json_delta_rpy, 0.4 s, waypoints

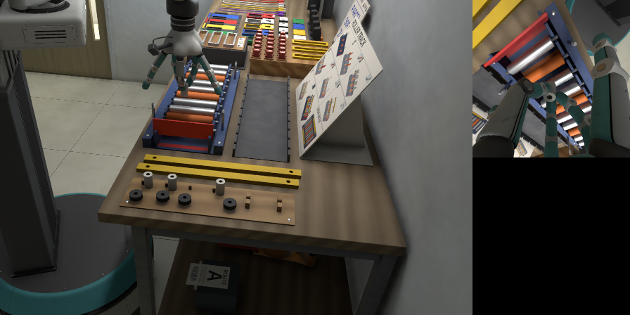R 401 -203 937, 0 0 -100, 33 94 0, 14, tips 0 -14 146, 94 -30 144, 8 11 146, -9 14 146, -96 -32 142. Base. Camera 221 -1242 1425, 26 78 -56, 96 -27 6

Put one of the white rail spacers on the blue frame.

{"arm": {"position": {"x": 14.1, "y": 105.2, "z": 0.9}, "rotation": {"roll": -0.1, "pitch": -0.1, "yaw": 0.7}, "grip": 0.00, "thumb": {"thumb_x": 0.0, "thumb_y": 11.5, "thumb_z": -6.7}, "index": {"index_x": 0.2, "index_y": -0.3, "index_z": -0.2}, "middle": {"middle_x": -3.9, "middle_y": -5.3, "middle_z": -3.2}, "ring": {"ring_x": 4.6, "ring_y": -9.9, "ring_z": -6.0}, "little": {"little_x": 0.2, "little_y": 0.1, "little_z": 0.2}}, "base": {"forward": 0.1, "left": 0.2, "turn_left": 0.0}}
